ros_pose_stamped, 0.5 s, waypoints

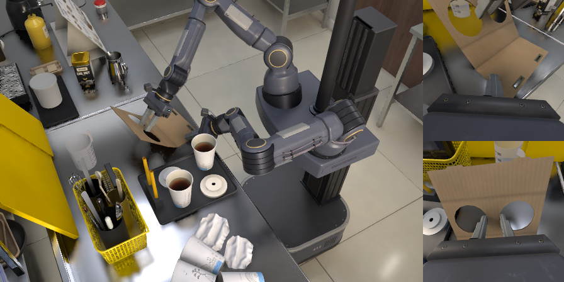R 620 -215 890, 69 18 -70, 26 -97 1, 29. L 475 -152 818, 68 -47 -56, -57 -82 -1, 0. Base. Camera 831 863 2009, -27 -60 -75, -90 43 -2
right_pose: {position: {x: 0.6203, y: -0.2152, z: 0.8901}, orientation: {x: -0.915, y: -0.121, z: -0.382, w: 0.045}}
right_gripper: {position: 0.0292}
left_pose: {position: {x: 0.4746, y: -0.1519, z: 0.8178}, orientation: {x: 0.843, y: -0.267, z: 0.446, w: 0.138}}
left_gripper: {position: 0.0000}
base: {forward: 0.0000, left: 0.0000, turn_left: 0.000}

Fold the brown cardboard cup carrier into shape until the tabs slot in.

right_pose: {position: {x: 0.5883, y: -0.2236, z: 0.9048}, orientation: {x: -0.849, y: -0.111, z: -0.512, w: 0.068}}
right_gripper: {position: 0.0267}
left_pose: {position: {x: 0.4741, y: -0.1516, z: 0.8082}, orientation: {x: 0.849, y: -0.268, z: 0.435, w: 0.134}}
base: {forward: 0.0001, left: -0.0001, turn_left: 0.001}
